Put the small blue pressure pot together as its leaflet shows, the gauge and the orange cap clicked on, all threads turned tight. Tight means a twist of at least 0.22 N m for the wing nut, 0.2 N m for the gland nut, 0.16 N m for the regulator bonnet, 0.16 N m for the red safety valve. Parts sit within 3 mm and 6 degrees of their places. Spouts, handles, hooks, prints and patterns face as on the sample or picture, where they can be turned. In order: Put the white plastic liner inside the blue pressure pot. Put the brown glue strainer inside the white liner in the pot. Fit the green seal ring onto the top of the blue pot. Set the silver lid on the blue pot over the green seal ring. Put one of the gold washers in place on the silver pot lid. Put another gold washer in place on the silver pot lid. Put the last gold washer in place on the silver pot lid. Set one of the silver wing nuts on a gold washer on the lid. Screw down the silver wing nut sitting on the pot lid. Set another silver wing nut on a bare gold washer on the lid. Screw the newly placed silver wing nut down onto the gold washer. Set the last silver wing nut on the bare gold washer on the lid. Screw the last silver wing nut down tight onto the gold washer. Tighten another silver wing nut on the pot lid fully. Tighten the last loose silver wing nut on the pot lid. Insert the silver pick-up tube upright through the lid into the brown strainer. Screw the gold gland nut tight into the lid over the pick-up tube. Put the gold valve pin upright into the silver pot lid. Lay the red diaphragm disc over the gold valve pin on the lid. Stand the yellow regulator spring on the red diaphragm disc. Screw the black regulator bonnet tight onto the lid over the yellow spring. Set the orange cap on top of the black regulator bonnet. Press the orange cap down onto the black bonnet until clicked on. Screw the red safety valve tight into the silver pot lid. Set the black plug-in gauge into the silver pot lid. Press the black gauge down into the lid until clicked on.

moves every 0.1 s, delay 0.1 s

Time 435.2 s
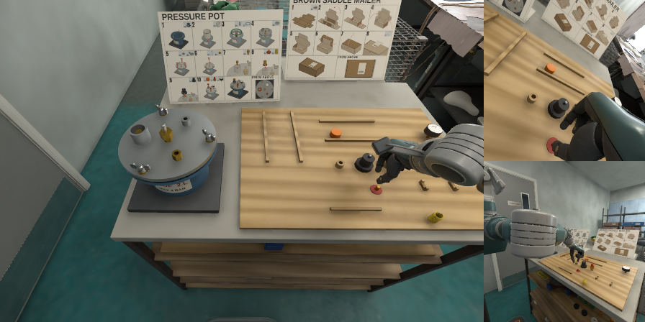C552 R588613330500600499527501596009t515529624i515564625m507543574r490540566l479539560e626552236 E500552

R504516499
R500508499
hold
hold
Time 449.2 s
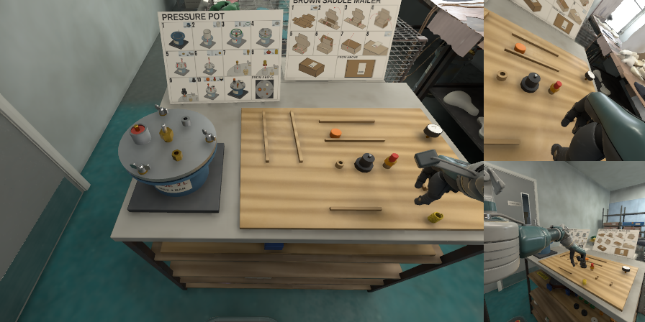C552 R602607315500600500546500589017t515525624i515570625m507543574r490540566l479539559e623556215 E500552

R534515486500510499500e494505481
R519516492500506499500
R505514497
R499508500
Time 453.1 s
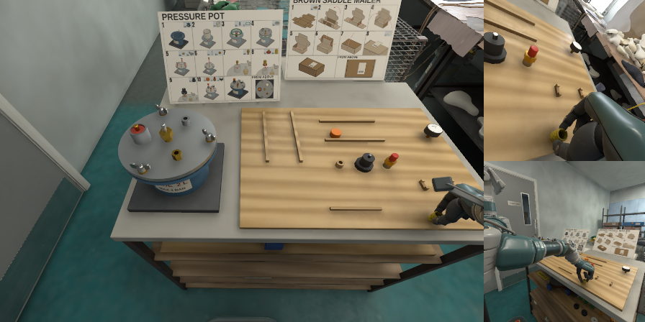C552 R617622309500600500559500581006t515531624i516560625m507544569r490540561l479539555e621556208 E500552

Rm500500497r500500497l500500498
R499495500
R499487500m500500497r500501498l500501498
R491480503500498500500
R479476507500495501500
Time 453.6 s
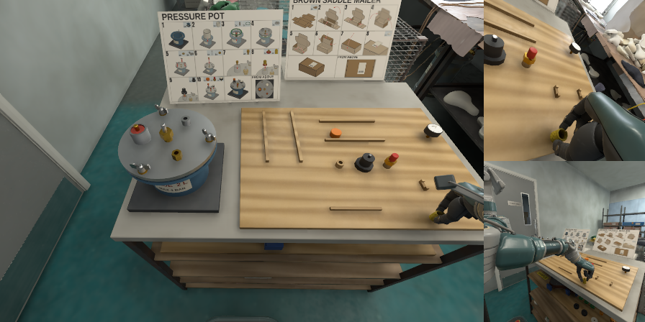C552 R617618309500600500559500581006t515531624i516560625m507544565r490540558l479540553e621556208 E500552

R466477513500492500500m500501498r500501499l500501499e504502516
R457482517500490500500
R452485520500488500500
R451487519500488500500r499501499l500501499
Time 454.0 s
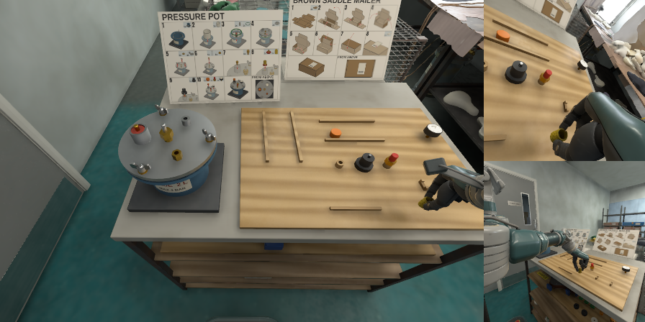C552 R601610315500600500548500588007t515531624i516561625m507545563r490541557l478541552e624555218 E500552

R450486519500488500500
R450486518500488501500
R450486518500488501500r500502499
R450486517500487500500
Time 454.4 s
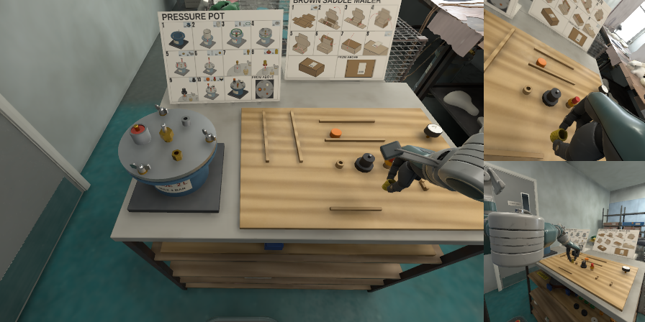C552 R580604323499600500531500595007t515531624i516560625m507545563r490542556l478542551e626551237 E500552

R450485517500487500500
R450485516500488500500e492487546
R450485515500488500500e489485546
R450485514500488500500e486483544
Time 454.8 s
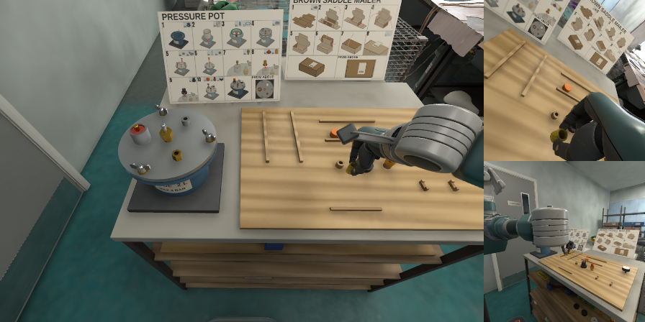C552 R558598330500600500512500599007t515531624i516561625m507545563r490543555l478542551e622546258 E500552

R449486513500487501500
R449485513500487501500
R449485512500487500500
R449485511500487500500
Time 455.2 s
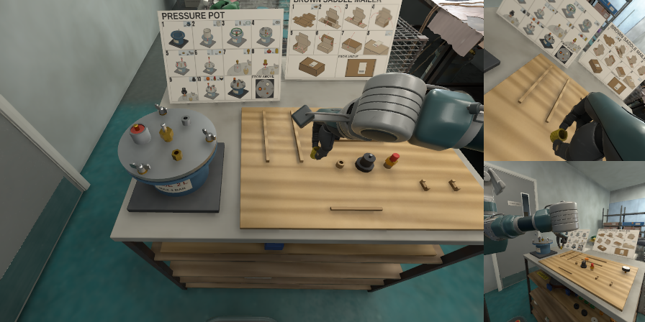C552 R537591336500600499493501600007t515531624i516561625m507545563r490543555l478542551e613538278 E500552

R449485510500487501500
R449485509501487501500e471485532
R448485508501488500500
R448485507500487500500
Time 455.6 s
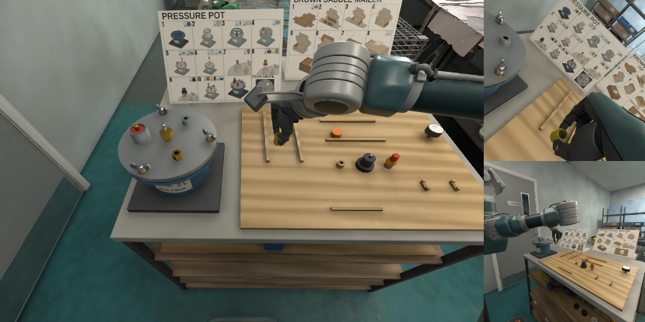C552 R518586340500600499476501597007t515531624i516561625m507545563r490543555l478542551e603534289 E500552

R448485505500487500500
R449485504500487501500
R448484502500487501500e464490521
R448484501501487500500e463489519
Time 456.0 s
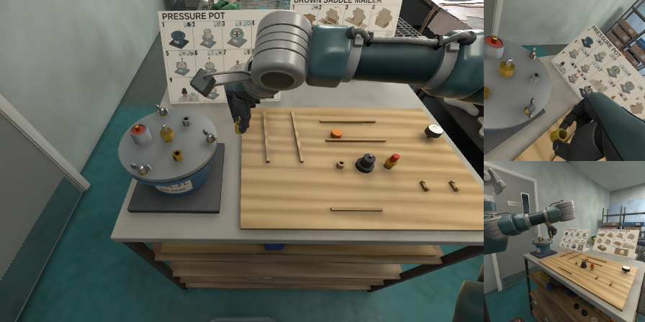C552 R493579343500600498455502589007t515531624i516561625m507545563r490543555l478542551e584528304 E500552

R447484500501487500500e461492518
R447485499500487501500e461496516
R448485499500487501500e460497514
R449485499500486500500e459497512
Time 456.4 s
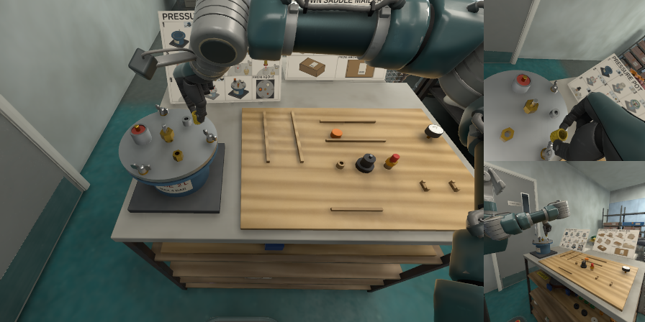C552 R473573343500600498440501580007t515531624i516561625m507545563r490543555l478542551e571526310 E500552

R448485498500486500500e457498510
R448486498500487501500e455500508
R454494499500489501500
R466509499501492500500
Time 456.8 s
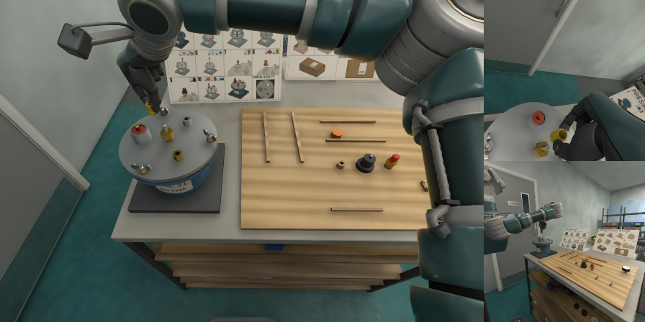C552 R448567343500600498424502565007t515531624i516561625m507545563r490543555l478542551e548525315 E500552

R480517499501495500500
R492517499
R499512499
hold
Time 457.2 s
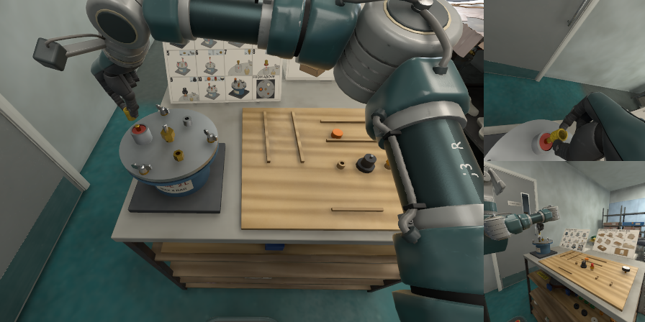C552 R441573342501600498420502560007t515531624i516561625m507545563r490543555l478542551e543529316 E500552

hold
hold
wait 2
R500500498
hold
